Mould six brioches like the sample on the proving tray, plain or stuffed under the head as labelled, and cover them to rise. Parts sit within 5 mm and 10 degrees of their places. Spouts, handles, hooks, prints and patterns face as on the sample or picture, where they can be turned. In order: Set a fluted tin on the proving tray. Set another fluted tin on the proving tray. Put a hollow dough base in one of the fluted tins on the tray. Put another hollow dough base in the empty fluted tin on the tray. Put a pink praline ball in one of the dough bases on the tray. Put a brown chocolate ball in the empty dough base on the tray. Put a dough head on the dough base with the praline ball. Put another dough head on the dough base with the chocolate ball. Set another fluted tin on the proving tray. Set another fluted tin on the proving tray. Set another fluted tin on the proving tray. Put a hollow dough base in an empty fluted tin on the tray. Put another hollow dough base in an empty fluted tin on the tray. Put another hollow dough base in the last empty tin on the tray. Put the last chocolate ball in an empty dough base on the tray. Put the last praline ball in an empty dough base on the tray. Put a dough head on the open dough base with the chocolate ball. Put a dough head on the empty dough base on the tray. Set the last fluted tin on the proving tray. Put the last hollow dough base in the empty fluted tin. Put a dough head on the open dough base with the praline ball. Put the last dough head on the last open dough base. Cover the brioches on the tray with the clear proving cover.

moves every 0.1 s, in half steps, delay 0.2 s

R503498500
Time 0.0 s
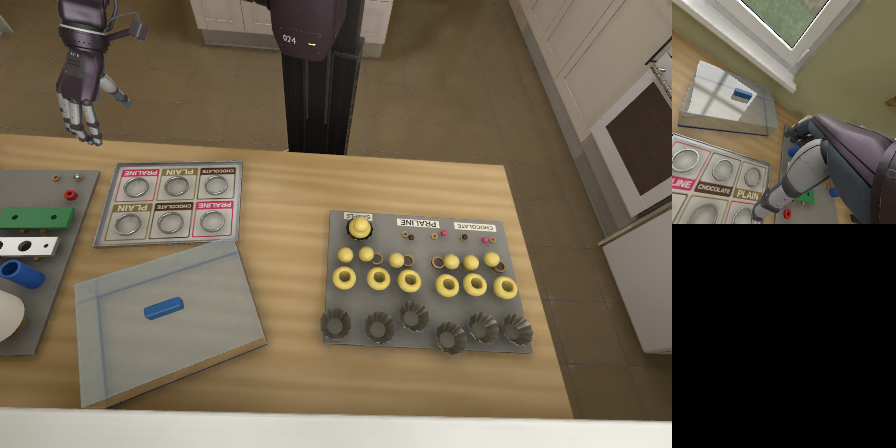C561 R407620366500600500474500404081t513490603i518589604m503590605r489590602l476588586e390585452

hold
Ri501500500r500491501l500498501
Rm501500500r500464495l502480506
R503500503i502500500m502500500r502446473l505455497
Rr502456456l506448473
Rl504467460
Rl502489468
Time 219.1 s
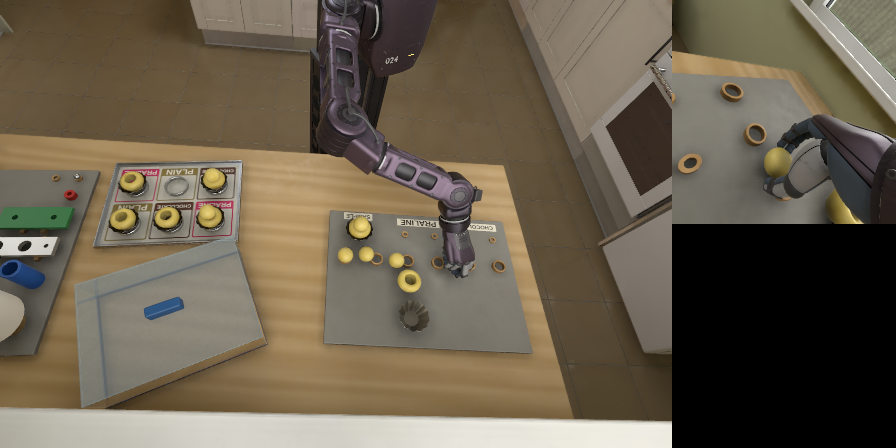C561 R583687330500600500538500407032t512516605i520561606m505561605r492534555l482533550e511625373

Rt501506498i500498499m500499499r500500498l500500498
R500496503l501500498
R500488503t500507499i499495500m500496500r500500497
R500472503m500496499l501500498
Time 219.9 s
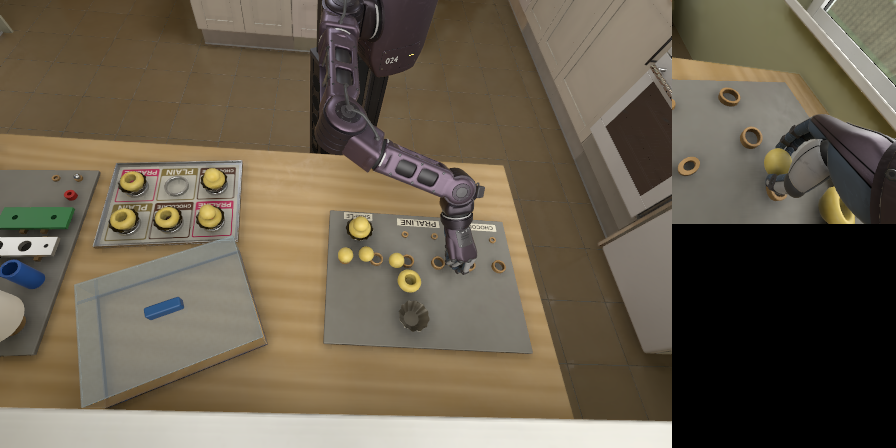C561 R583680330500600500538500407029t512517604i520559606m505559605r492534552l483533547e510620372

R426428505500524500500r500501499l500501499
R400458506500526500500
R385482506500528500500e414478517
R381494507501528501500e413478523
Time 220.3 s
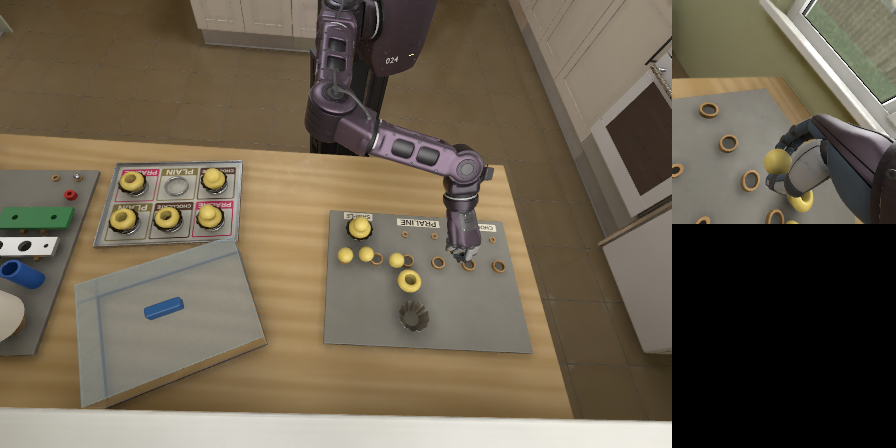C561 R573665330501600500526500404028t512518604i520558605m505558605r492534551l483533546e499613373

R381498510501528501500e412476530
R380500511501528501500e412480536
R380500511500528500500e413492540
R382500511500528503500
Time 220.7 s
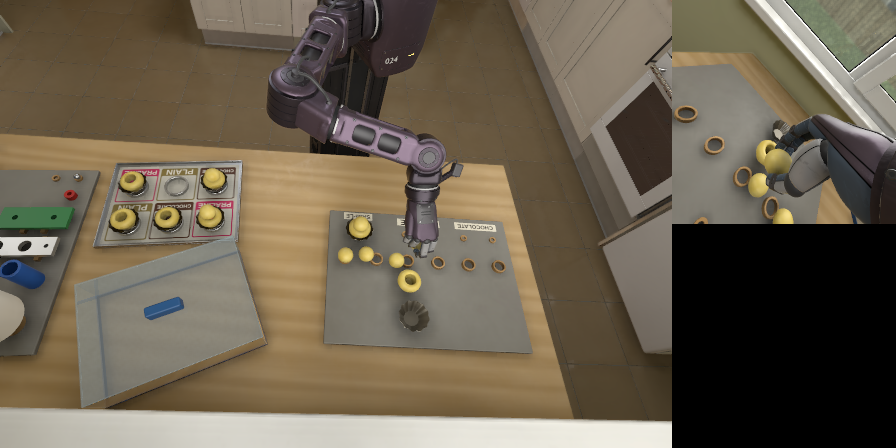C561 R549663331501600500508500400028t512518604i520558605m505558605r492534550l482534546e481609379

R381498513500528503500
R382498514501530501500
R382498514500530500500
R384498516500528500500
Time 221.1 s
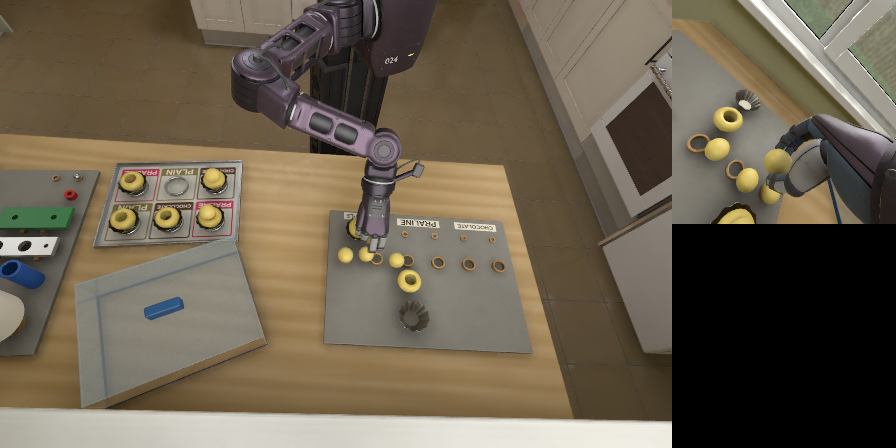C561 R525663333500600500488500401027t512518604i520558605m505558605r492534550l482534546e465610388

R384498516499528501500
R382500517501528501500
R381500518501528501500
R399500517501524501500
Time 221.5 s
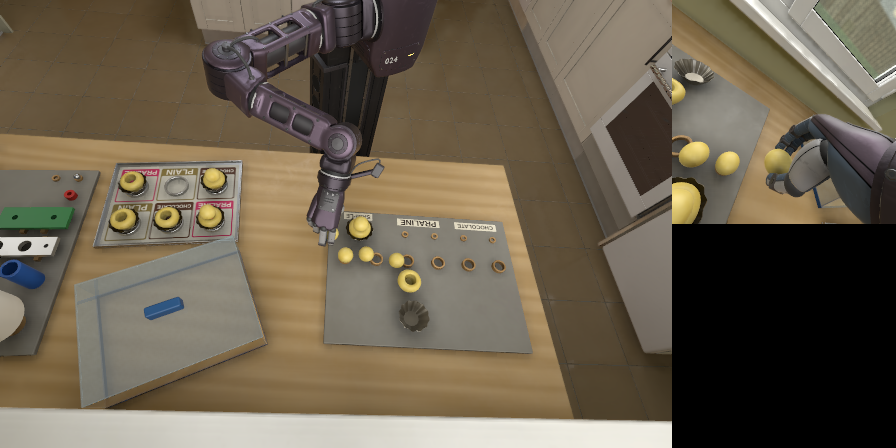C561 R502663335501600500469500405027t512518604i520558605m505558605r492534550l482534546e452614400

R431498512499516501500
R459500509500510500500
R470500507500508500500
R470500507501508501500
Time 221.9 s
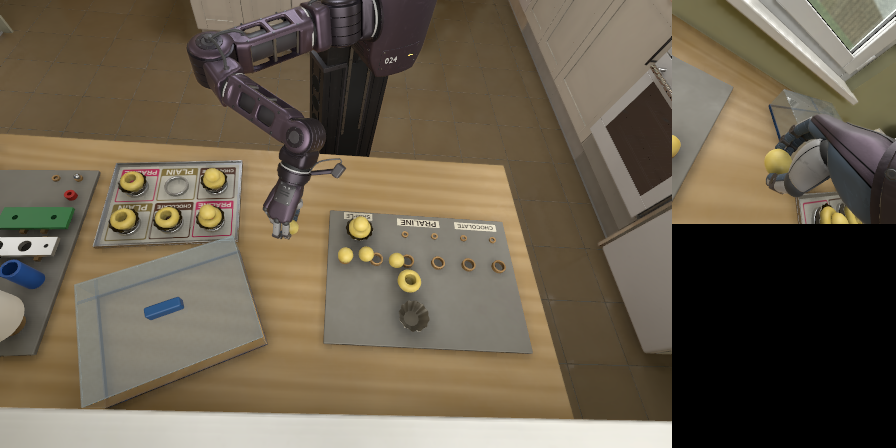C561 R484663338501600500456500410027t512518604i520558605m505558605r492534550l482534546e446617409

R467498507500508503500
R467498507499508501500t502506499r499501499l500501499
R450498509499514501500
R421498516500520500500
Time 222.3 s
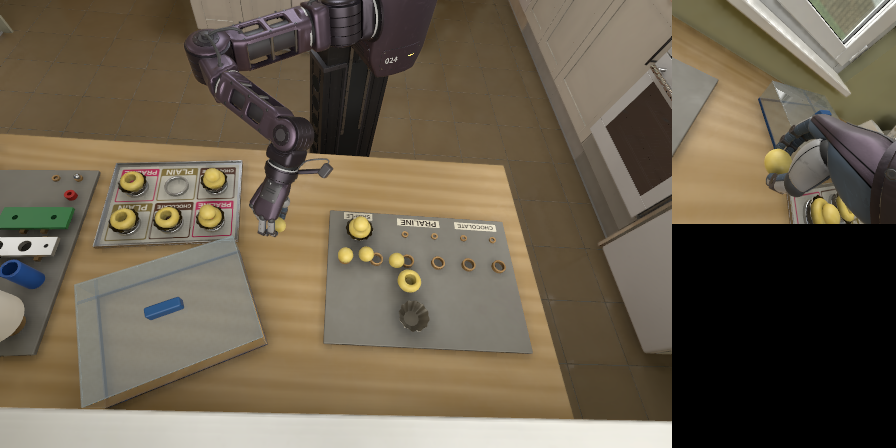C561 R477663339500600500451500413027t512518604i520558605m505558605r492534550l482534546e444618412

R395500521500526500500
R385500525500528500500
R384500527500528500500
R384498527500528500500t500505499
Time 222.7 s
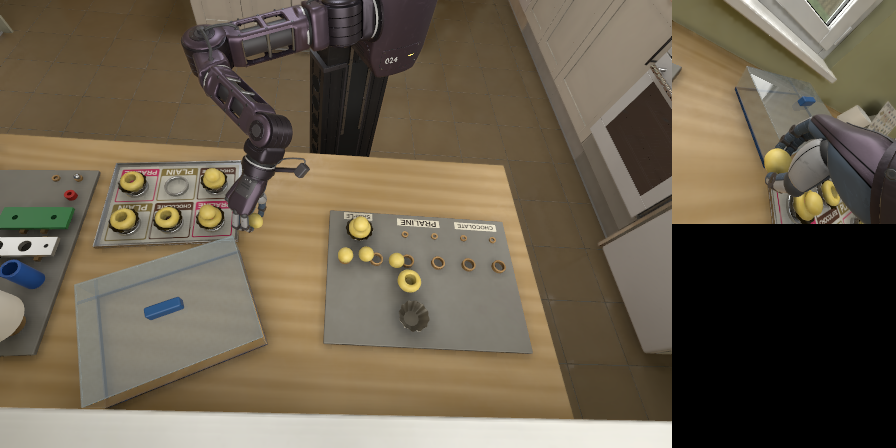C561 R461664342500600500439500421027t513518604i520558605m505558605r491535550l482535545e439621421

R385498525501528501500
R387498527500528503500
R388500528500528503500
R385502531499530501500
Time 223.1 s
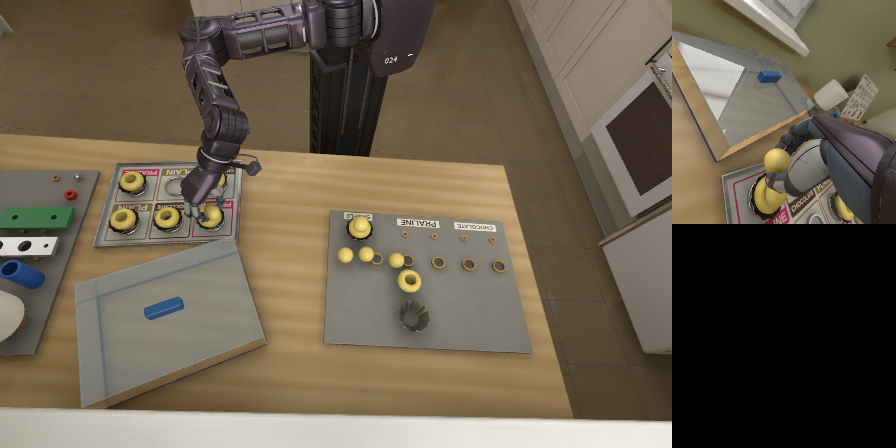C561 R438663347501600501425501433027t513518604i520558605m505558605r491535549l482535545e437622430

R396514528500524500500
R413532523500518500500
R445544515500510503500
R474546508
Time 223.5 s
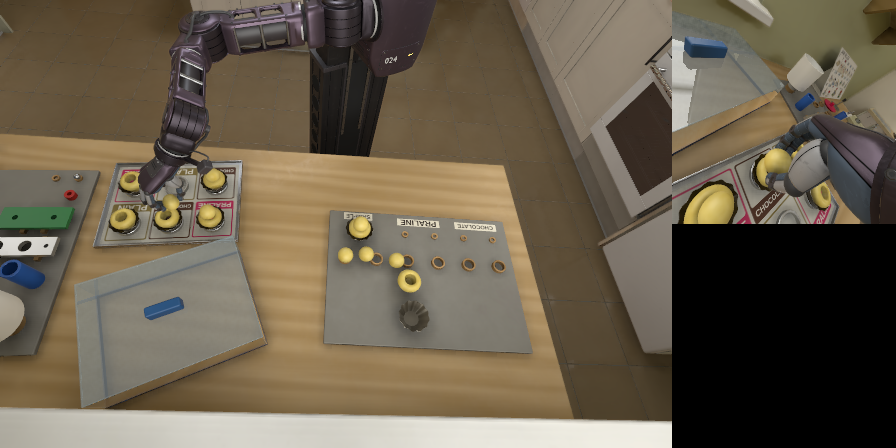C561 R416665353501600500415501448027t513518604i520558605m505558605r491535549l482535545e436622434

R494534503
R503516500500500500500
Rt499505499
hold
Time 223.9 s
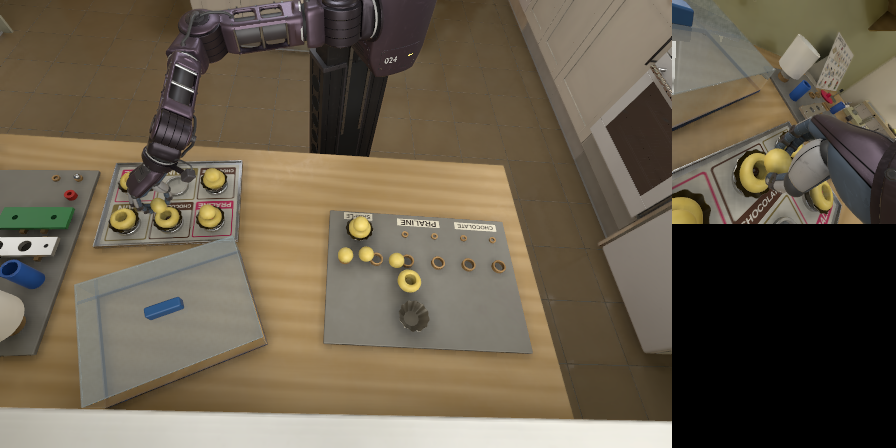C561 R410673354500600500413500450027t513518604i520558605m505558605r491535549l482535545e436622434

hold
hold
hold
R504500499
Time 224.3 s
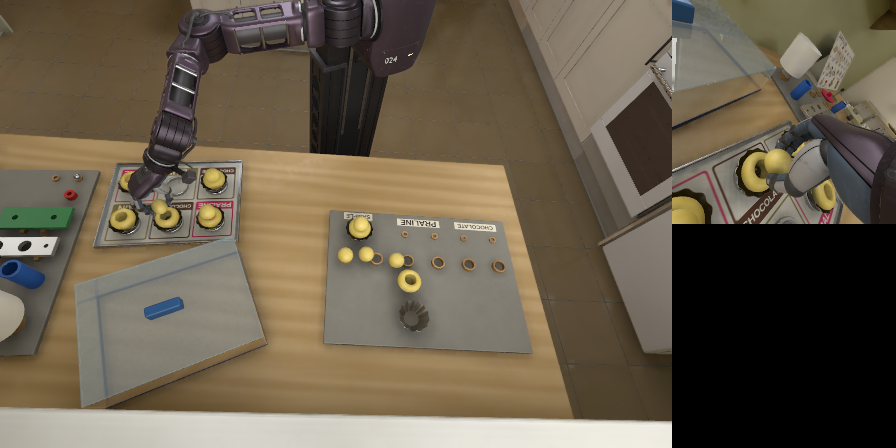C561 R410673354500600500413500450027t512519604i520558605m505558605r491535549l482535545e436622434

R506500497
hold
R503498500
hold
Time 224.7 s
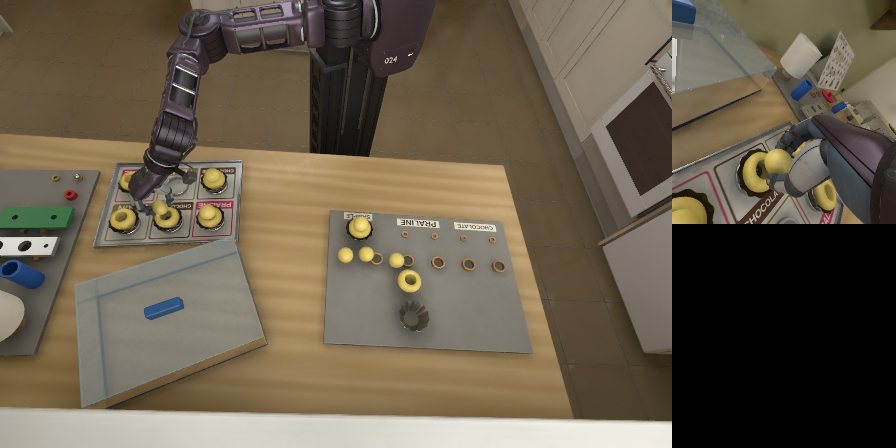C561 R411674354500600500413500450027t512519604i520558605m505558605r491535549l482535545e436622434

hold
R500514500
R499526499
R500530497
R501524499
R503514500
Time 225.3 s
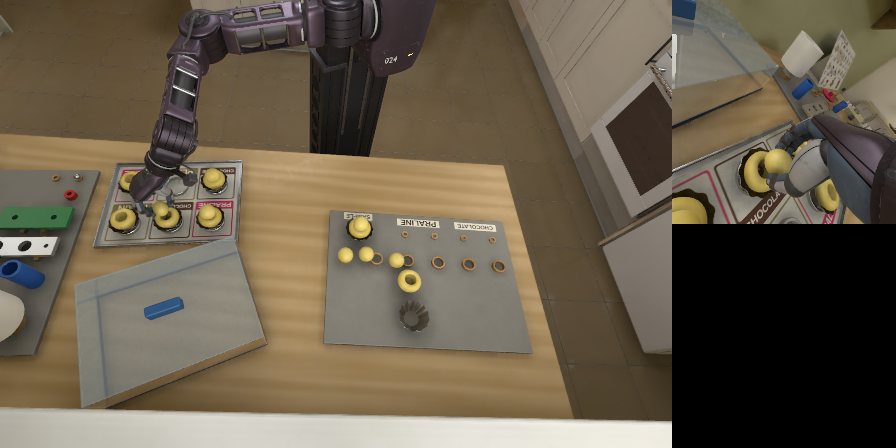C561 R410676354500600500413500450027t512519604i520558605m505558605r491535549l482535545e436622433

hold
Rt501505499
hold
hold
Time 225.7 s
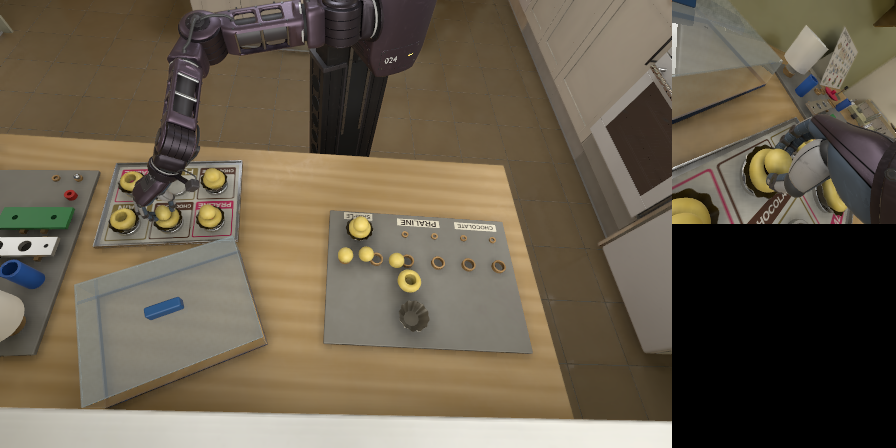C561 R410680353500600500413500450027t512519604i520558605m505558605r491535549l482535545e436622432

Rt501502500i500498500m500499500
R503496500t499500500i500499500m500500501
Rt500498500i500502500m500502500
R501494501t500496500i500505500m500504500
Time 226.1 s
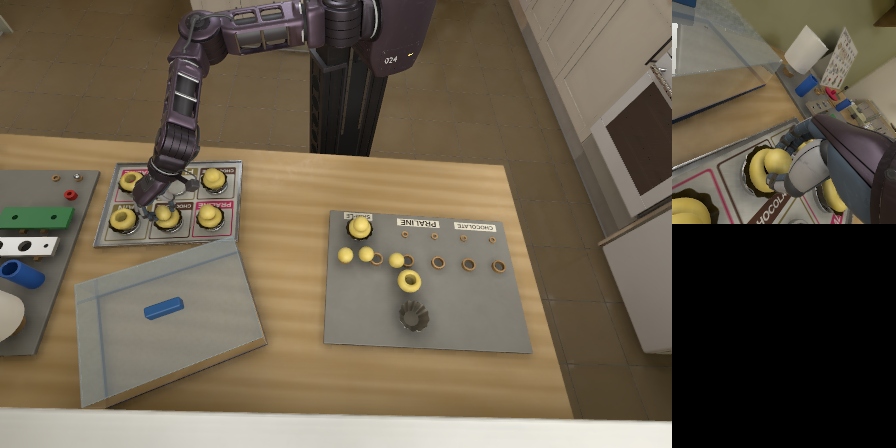C561 R410680353500600500413500450028t513518604i520558605m505558605r491535549l482535545e436622432

R501470501t500490500i500513500m500511500r500500501l500500501
R508442500500498500500i500511500m500510500r500500502l500499503
R538432493499486499500t500494500i500507500r500501503
R574438487497474500500l500500502e496480510
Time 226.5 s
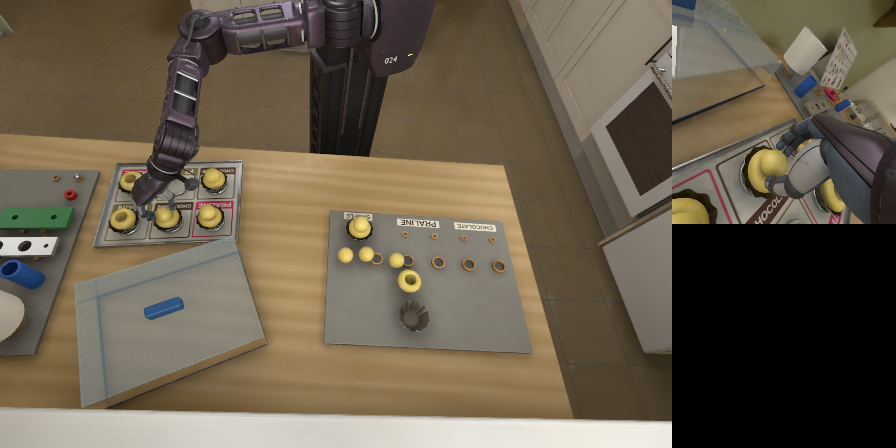C561 R410676353500600500413500450042t512512604i520567606m506566606r491535550l482535545e436621433

R601460480496466499500m500501500r500500502l500500501e497474506
R613484479497464497500l500500501e500482494
R619496476497464497500e503494486
R619500476497464497500r500500501l500500501e505502479
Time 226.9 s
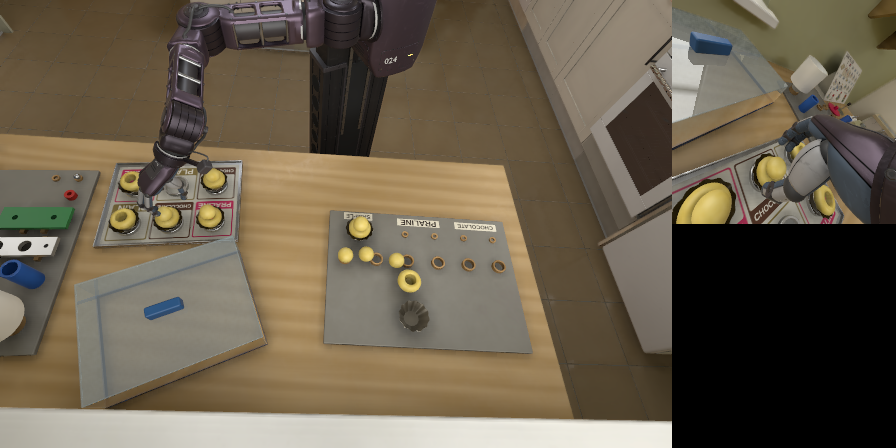C561 R425666351501600498423499436050t512508604i520571606m506570605r491536553l482534548e435618434

R619500476496464499500e506502475
R620500477496464499500r500499501e510502468
R620500477497464497500
R620498477497464497500
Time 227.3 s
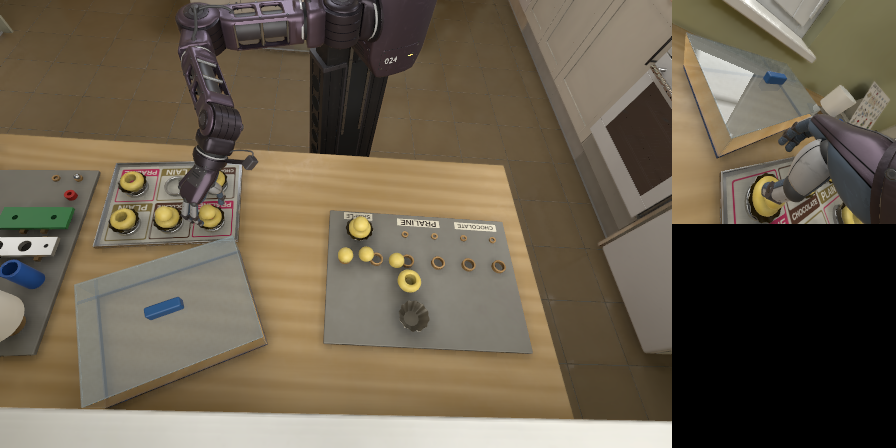C561 R448666346502600496441498419050t512508604i520571606m506570605r491535554l481534549e436618430

R618500477497464497500r500499501
R618500477496466499500
R618498477496464499500
R618498477497464497500l501499501
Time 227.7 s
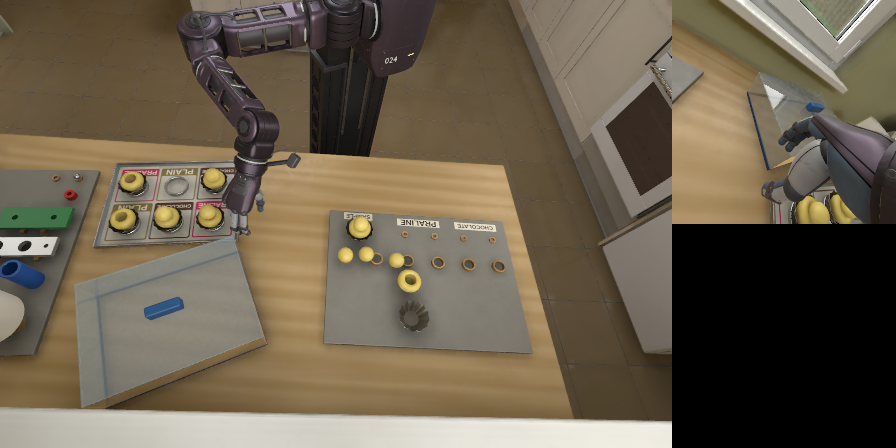C561 R471666342505600495462497407050t512508604i520571606m506570605r492534555l481534549e440617420

R618500477499464499500
R620500477499464499500
R620502477496464499500
R613506479496466499500
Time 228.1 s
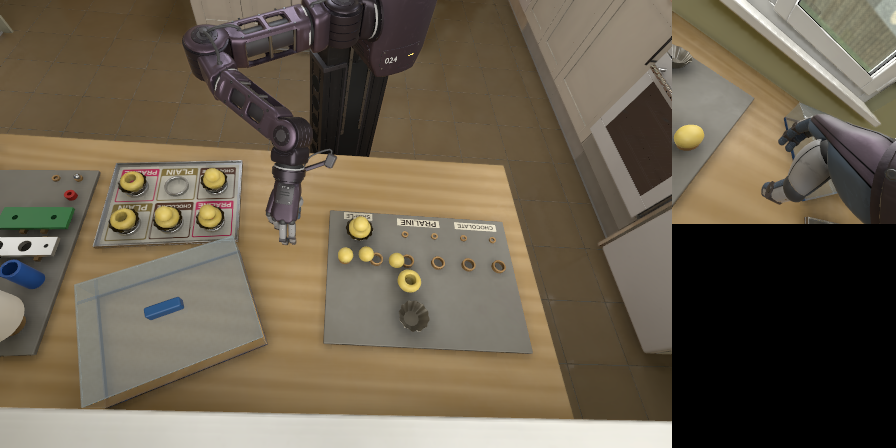C561 R494666337506600495486496401050t512508604i520571606m506570605r492533555l482533550e446618408

R595524483496470499500
R574542487497474497500
R541550493e520504475
R516544499e513502487
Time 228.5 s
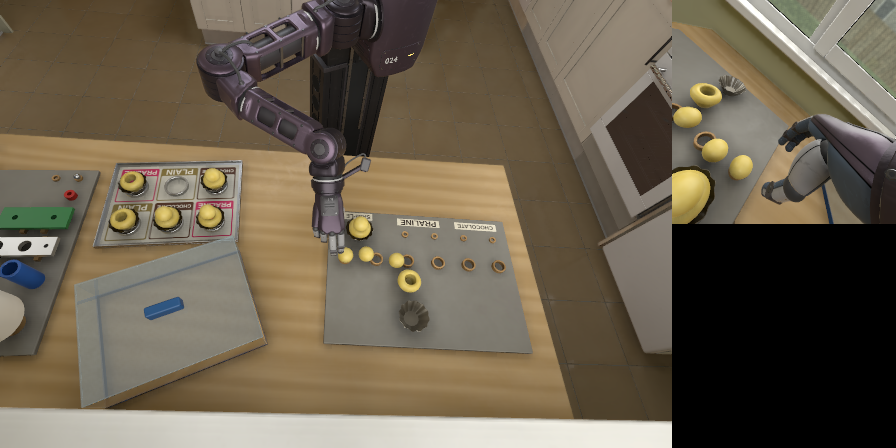C561 R515669333509599494508494401050t512508604i520571606m506570605r492533555l482533550e454620397

R504526501e503502497
hold
hold
hold
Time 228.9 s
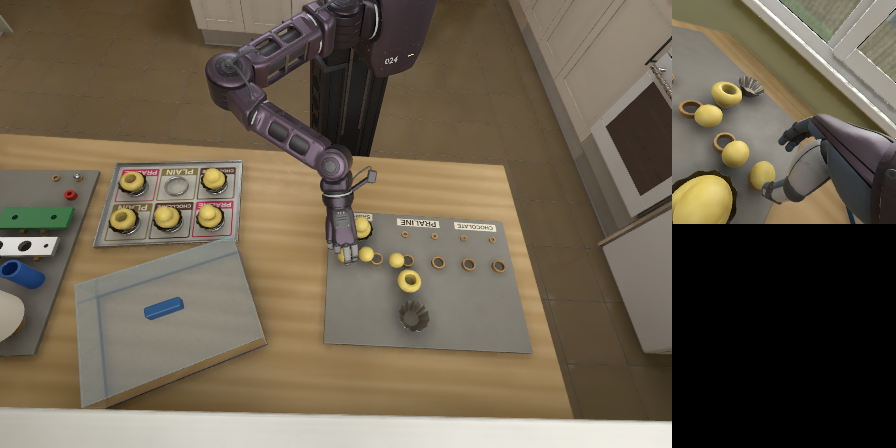C561 R519676332510599494512493401050t512508604i520571606m506570605r492533555l482533550e456620395

hold
hold
R499498501
hold
R500498503
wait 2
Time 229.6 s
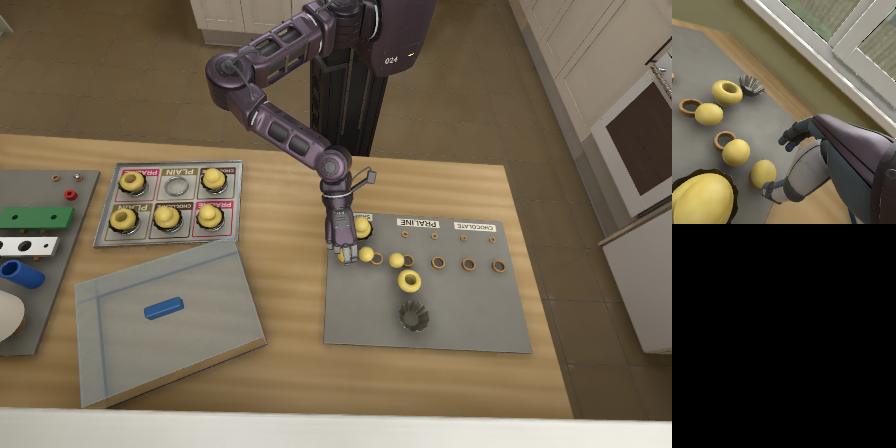C561 R518676332510599494512493401050t512508604i520571606m506570605r492533555l482533550e456620396

R501500501
R501504501
R501522501
R501540501
R501550501
R501546501
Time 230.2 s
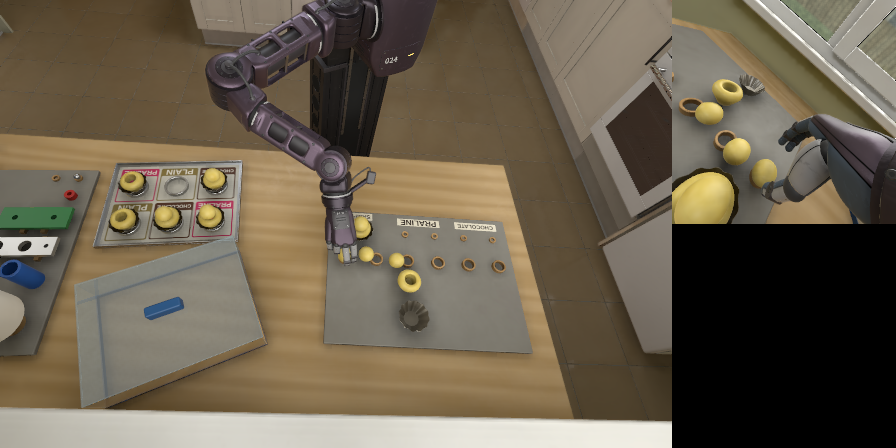C561 R518679332510599494512493401050t512508604i520571606m506570605r492533555l482533550e456621395

R501528501
hold
hold
hold
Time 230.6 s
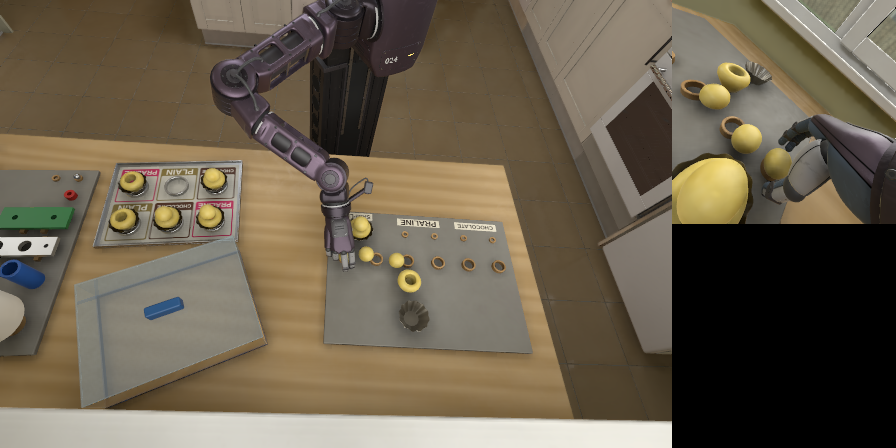C561 R518687332510599494512493401050t512508604i520571606m506570605r492533555l482533550e458623394

Rt500513500i500489500m500488500
hold
Ri500489500m500492500
Rt501500500
Rt501503499i499498499m500497499
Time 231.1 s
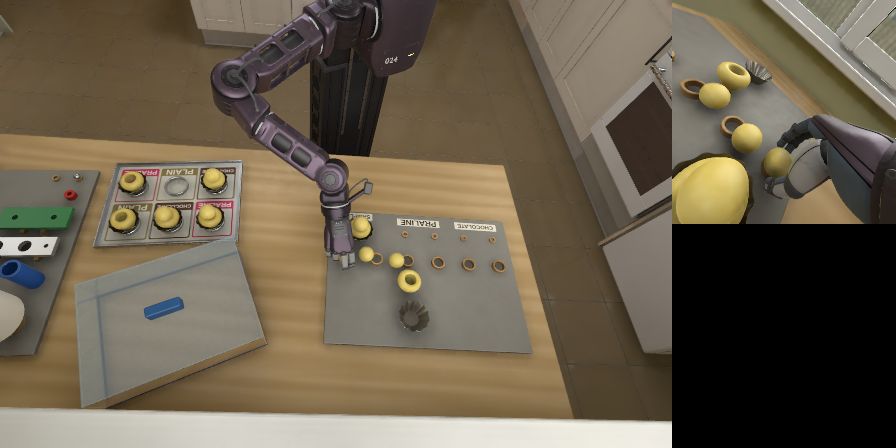C561 R518687332510599494512493401034t512516605i520563606m506562606r492533555l482533550e458623394

Rt501505499i499498499r500500498l500500498
R501496501i499498499m500497499
R501490501r500500497
R501474501i500497500l500500498
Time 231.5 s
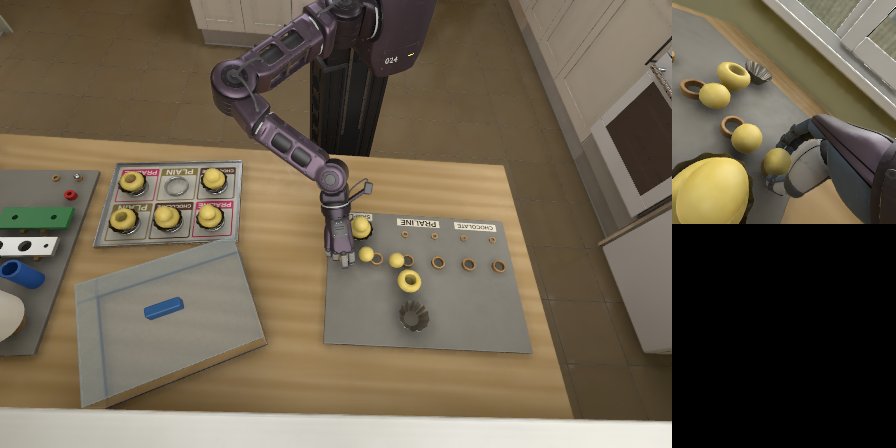C561 R518687332510599494512493401031t513517604i520560605m506560605r492533555l482533549e458623394

R501456501
R497432503500502500500
R490410504500510500500t499504500r500501499l500501499
R466406508500518500500
